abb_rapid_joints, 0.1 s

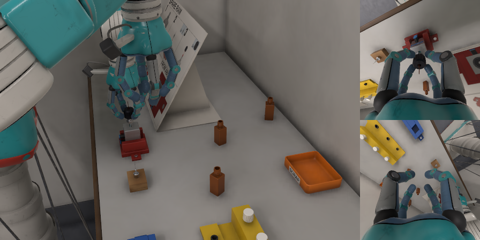R joints 99 96 -69 123 -62 99 142, 336 -348 288, 0 0 -100, 0 100 0, 31, tips 0 -23 123, 22 0 123, 0 22 123, -22 0 123. L joints 94 11 -75 93 -91 88 -152, 339 -79 108, 0 -1 -100, -32 95 -1, 32, tips 0 23 124, 22 0 123, 0 -23 123, -23 0 123. Torso joints 380. Base. Camera 215 -898 573, 25 82 -52, 94 -32 -5
T_ROB_R: MoveAbsJ [99.0,95.9,-68.6,123.5,-61.6,98.7,142.2], vmax, fine, tool0;
T_ROB_R: g_MoveTo 31.3;
T_ROB_R: Set_thumb [0.0,-22.6,123.2];
T_ROB_R: Set_index [22.1,0.0,122.8];
T_ROB_R: Set_middle [0.0,22.1,123.1];
T_ROB_R: Set_ring [-22.1,0.0,122.8];
T_ROB_L: MoveAbsJ [94.3,11.4,-74.9,92.9,-90.7,87.6,-151.8], vmax, fine, tool0;
T_ROB_L: g_MoveTo 31.8;
T_ROB_L: Set_thumb [0.0,22.7,123.5];
T_ROB_L: Set_index [22.1,0.0,123.5];
T_ROB_L: Set_middle [0.0,-22.6,123.3];
T_ROB_L: Set_ring [-22.5,0.0,123.4];
Set_torso [379.6];
Set_base [0.0,0.0,0.0];

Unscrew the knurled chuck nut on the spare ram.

T_ROB_R: g_MoveTo 31.1;
T_ROB_R: Set_thumb [0.0,-22.2,122.6];
T_ROB_R: Set_index [22.4,0.0,122.7];
T_ROB_R: Set_middle [0.0,22.3,122.9];
T_ROB_R: Set_ring [-22.4,0.0,122.7];
T_ROB_L: MoveAbsJ [94.4,11.7,-75.0,93.2,-90.9,87.3,-164.4], vmax, fine, tool0;
T_ROB_L: g_MoveTo 22.6;
T_ROB_L: Set_thumb [0.0,16.7,123.5];
T_ROB_L: Set_index [16.2,0.0,123.5];
T_ROB_L: Set_middle [0.0,-17.6,123.3];
T_ROB_L: Set_ring [-16.6,0.0,123.4];
Set_base [0.2,0.0,0.0];
